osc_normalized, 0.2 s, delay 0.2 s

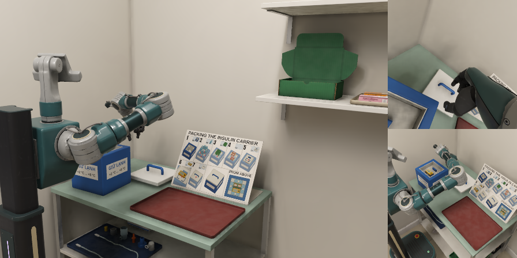R 575 81 240, -1 0 -100, 100 1 -1, 28, tips 14 17 124, 15 76 125, 6 44 74, -10 40 66, -21 39 59. Base. Camera -716 -1089 677, 83 52 -22, 54 -84 2

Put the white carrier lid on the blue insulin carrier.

[0.143, -0.089, -0.220, -0.001, -0.006, -0.007, 0.41, 0.000, 0.000, 0.000, 0.000, 0.000, 0.000, 0.000, 0.000, 0.000, 0.000, 0.000, 0.000, 0.000, 0.000, 0.000, 0.000, 0.000, 0.000]
